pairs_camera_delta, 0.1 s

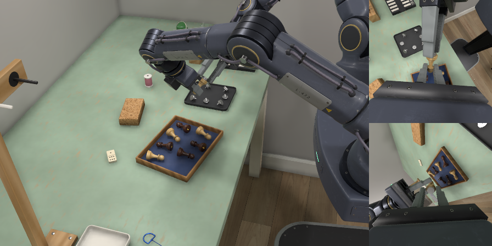R 63 -137 1253, -58 81 0, 71 51 49, 29. L 32 -97 1251, 46 42 78, 63 47 -62, 16. Camera 1670, -5 -77 -63

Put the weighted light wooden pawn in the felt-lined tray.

R: position x=+1 y=+0 z=+0 rotation rx=+7.5 ry=-10.6 rz=+0.1 grip=-8 | L: position x=+0 y=+0 z=+0 grip=-15
